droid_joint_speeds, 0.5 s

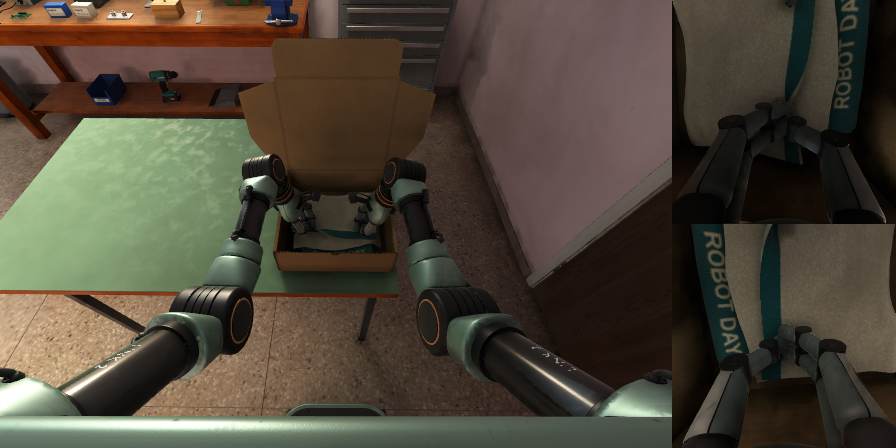R joints 33 -10 59 11 -87 7, 602 -67 48, 6 34 -94, 100 -3 6, 0, tips 0 -3 145, 12 2 147, -12 2 146. L joints 34 -10 60 11 -88 5, 604 74 55, 7 -34 -94, -100 -1 -7, 0, tips 0 -2 140, 12 -1 143, -12 2 142. Torso joints 761. Base. Head 0 54. Camera 128 0 732, 58 0 -81, 0 -100 0

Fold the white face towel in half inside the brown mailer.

[-0.02, -0.01, 0.09, -0.01, -0.07, 0.01, 1.00, 0.000, 0.012, -0.011, 0.000, -0.013, -0.007, 0.000, -0.010, -0.007, -0.02, -0.01, 0.09, -0.01, -0.07, 0.02, 1.00, 0.000, 0.000, 0.000, 0.000, 0.000, 0.000, 0.000, 0.000, 0.000, 0.000, 0.000, 0.000, 0.000, 0.00, 0.00]
